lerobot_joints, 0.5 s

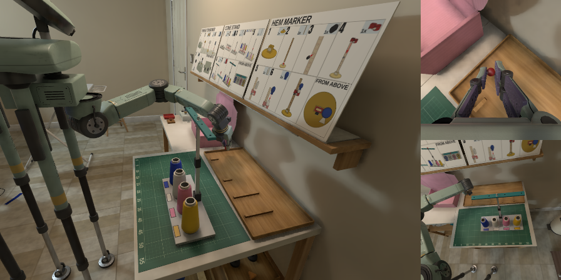R joints -37 103 96 98 110 92 -105, 833 -12 69, 39 40 -83, 70 -72 -2, 16. Torso joints 618. Base. Camera 442 -892 549, 29 85 -43, 95 -31 4
{"j1.pos": -36.7, "j2.pos": 103.5, "j3.pos": 96.3, "j4.pos": 98.2, "j5.pos": 109.9, "j6.pos": 92.1, "j7.pos": -105.3, "grip.pos": 13, "t1.pos": 618.2, "forward.pos": 0.0, "left.pos": 0.0, "turn_left.pos": 0.0}

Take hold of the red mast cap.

{"j1.pos": -46.0, "j2.pos": 109.8, "j3.pos": 83.4, "j4.pos": 116.7, "j5.pos": 101.0, "j6.pos": 90.7, "j7.pos": -91.8, "grip.pos": 0, "t1.pos": 618.2, "forward.pos": -0.1, "left.pos": 0.0, "turn_left.pos": 0.0}
